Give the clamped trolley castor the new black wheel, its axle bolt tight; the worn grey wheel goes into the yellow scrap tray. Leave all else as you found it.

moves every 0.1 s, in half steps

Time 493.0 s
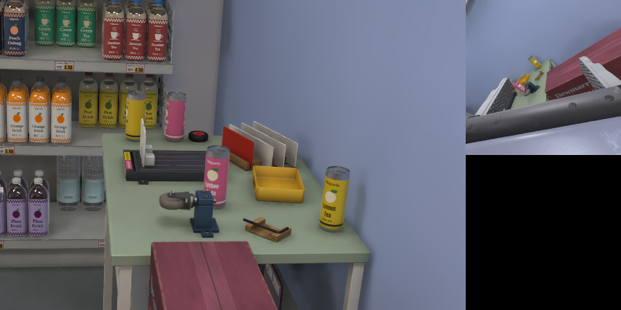C520 R424606516593507537531540414110e357534543

R500500500500500500460
R506504507492496499460
R514508519479488498460
R523512529462480497460
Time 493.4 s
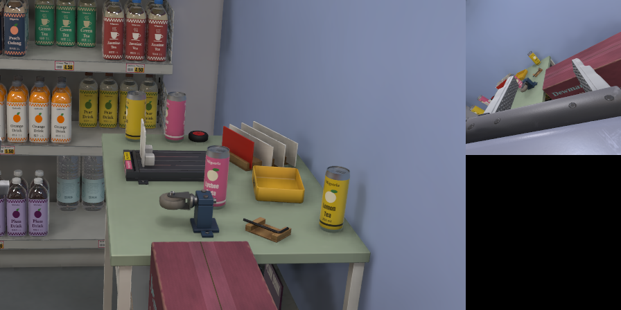C520 R426607519590510542537530412085e358534542

R525516532448472494460
R528518538443466491460
R531522541442464489460
R533522544443464485460
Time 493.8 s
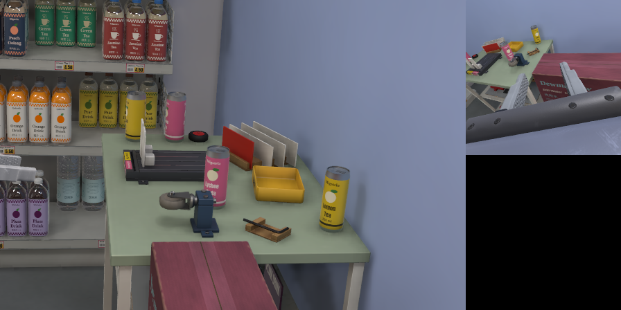C520 R433611527579524556559489420049e360534544

R535522545446464484460
R538524549447462482500
R542526550448460480500
R544526551448458478500
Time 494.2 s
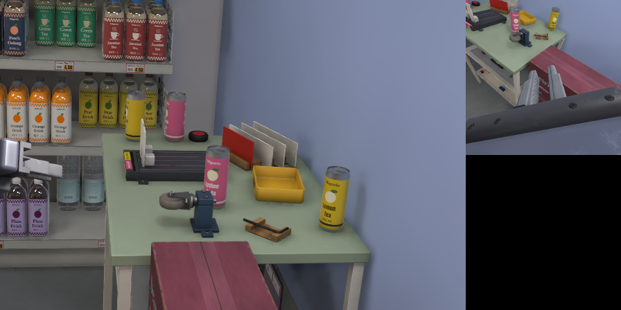C520 R442617538566538565574453452013e364534545

R546526552451458477500
R549526555454458476500
R548528557454458474500
R549528555455456473500
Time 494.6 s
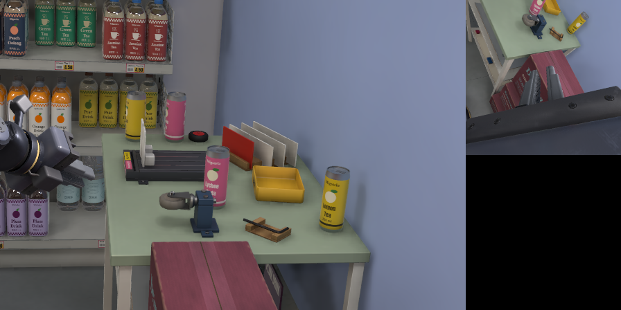C520 R452623550553551568571430498013e370535546

R550528556457454473500
R552530557460452472500
R552530557462454471500
R554530557463454469500
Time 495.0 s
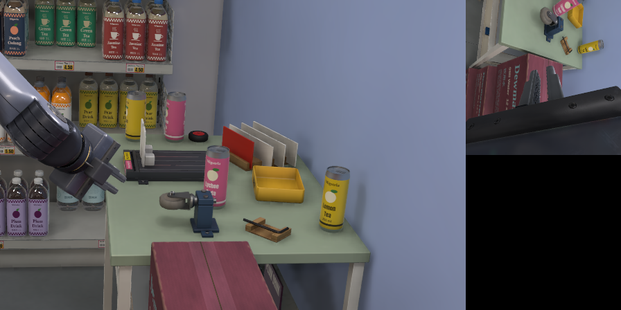C520 R464629563541562567547423542013e380537547

R556528558461452469500
R554528557463450469500
R553528555466450468500
R553530555467450469500
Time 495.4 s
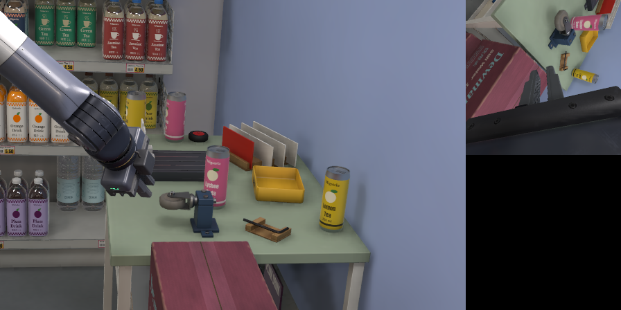C520 R476636576532571563507432573013e391541551

R555528555467448469500
R553528555470448468500
R552528552472448469500
R553526550472448469500
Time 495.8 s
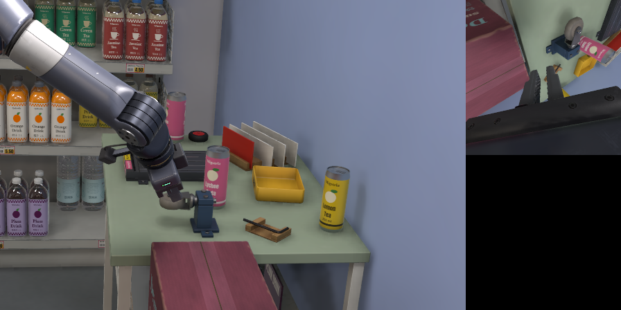C520 R488642588525578557462454580013e403547556

R552526552470448468500
R550526551473446467500
R549526549473444467500
R546526545475446468500
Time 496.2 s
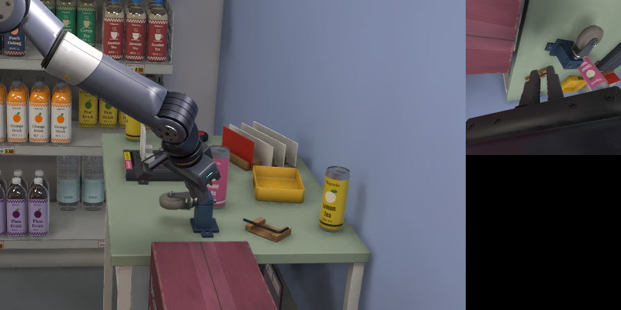C520 R499648599523584549424485563013e413554563

R544524545475446468500
R544522540475446468500
R544520540476446468500
R540520539476446468500
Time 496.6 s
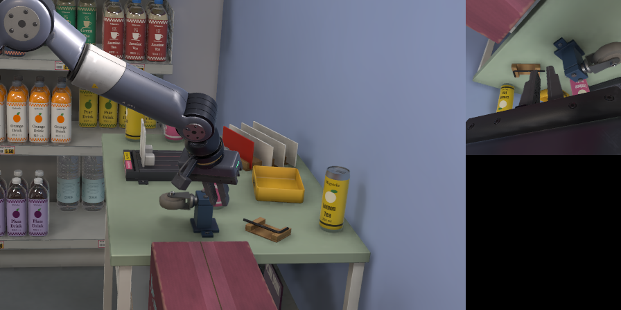C520 R509653608525587543405514526013e420562570

R539520536476444468500
R535518534476444468500
R533518531476444468500
R530518528476444468500
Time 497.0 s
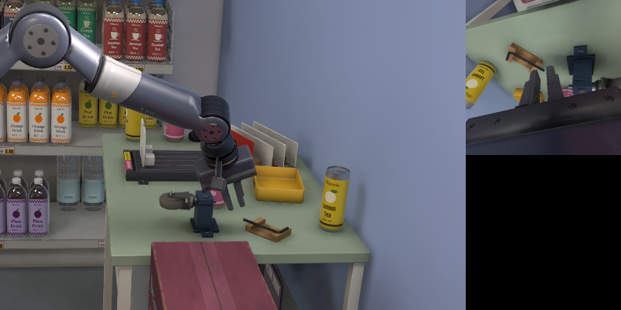C520 R517658615528588538409537481013e425570575

R527516524476444468500
R525514523477444467500
R524516521477444467500
R521516517481452473500
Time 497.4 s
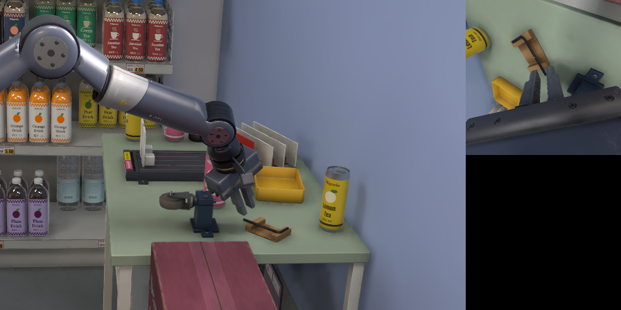C520 R523661621534587535437549440013e428576579

R515512515487464479500
R510508508492480488500
R503502503496492494500
hold
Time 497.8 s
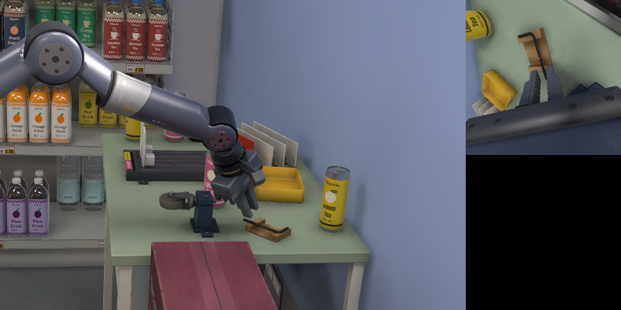C520 R525663622536586535449550430013e429578581

hold
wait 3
R497496497
hold
hold
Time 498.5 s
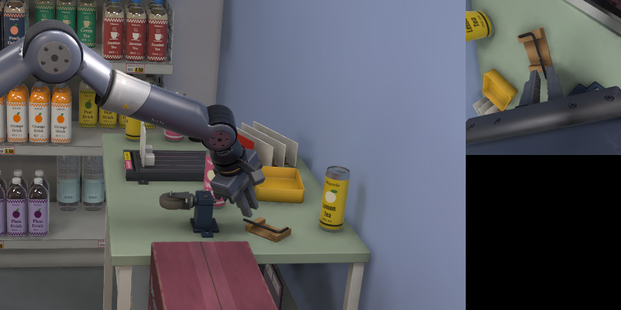C520 R525663622536586535449550430013e429578580

hold
R507512505500502500496
R518526510
R524538515500502500500
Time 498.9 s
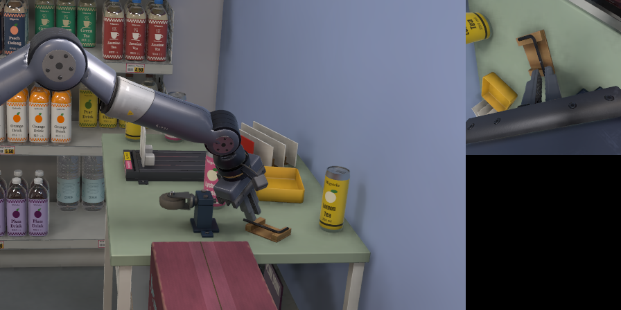C520 R527667624536586535448550430009e431581581

R524540515501502498500
R519534512
R510522506
R503510503
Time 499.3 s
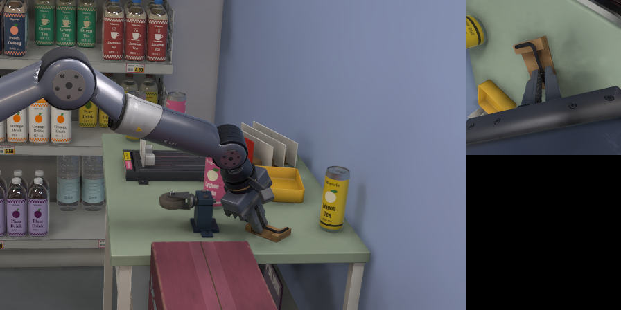C520 R531673626537586535448550431009e434590583

hold
hold
R498496499500500500491
hold
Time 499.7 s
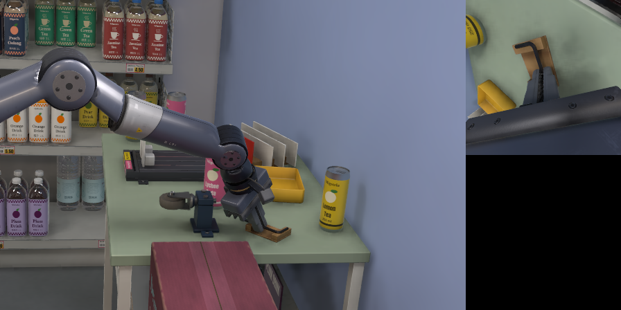C520 R531673626537586535448550431004e435590583

hold
hold
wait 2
R498476499
R496454500497496501500
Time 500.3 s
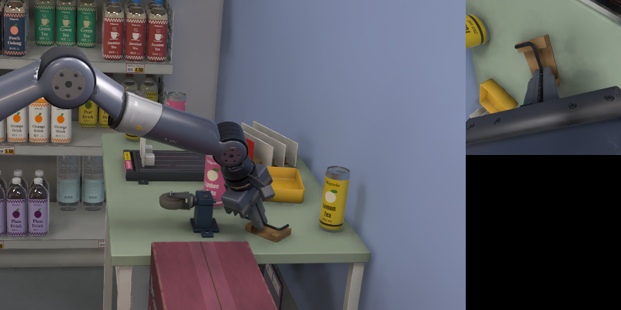C520 R531670626537586534448550431004e434589583

R481438499482484508500
R465436496465470516500
R448438495455464520500
R431446493449462522500
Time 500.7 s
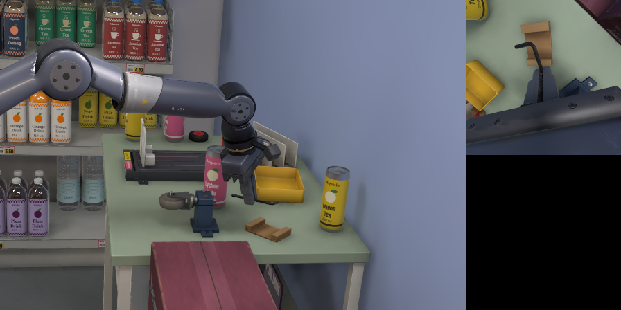C520 R523657626521596516461524411004e432587587

R416450493446462521500
R404452492445464518500
R396454493443466517500
R395458493442470515500
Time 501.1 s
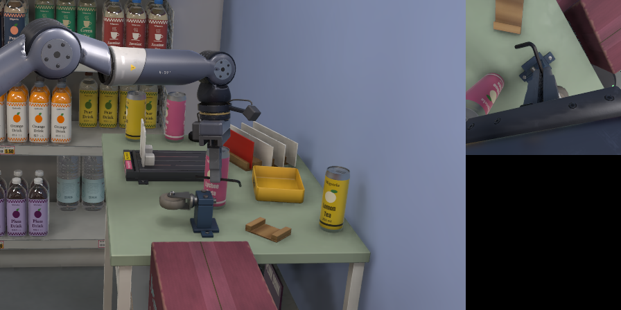C520 R502648624509597480485481403004e425580595

R395464493439472511500
R393466492438474509500
R400474491437476506500
R411480491434478503500
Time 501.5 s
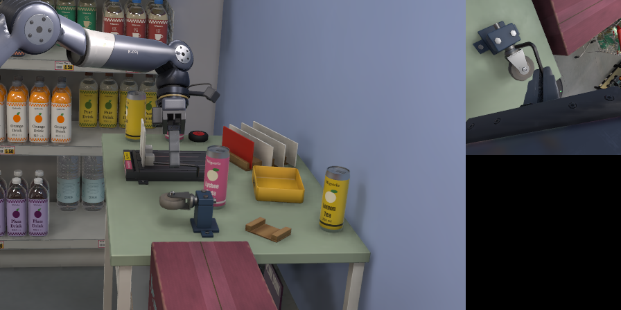C520 R481641623512579440503440420004e412572605

R428490491434480498500
R444502494439484496500
R466520494458490496500
R484532496480496496500
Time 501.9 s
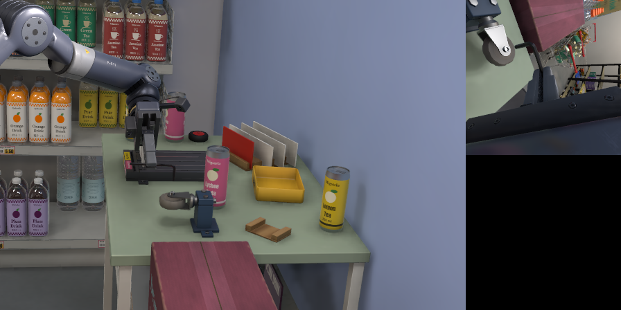C520 R471644622521552417507415448004e407576615

R493524495492498499500
hold
hold
R499498497
R499500497
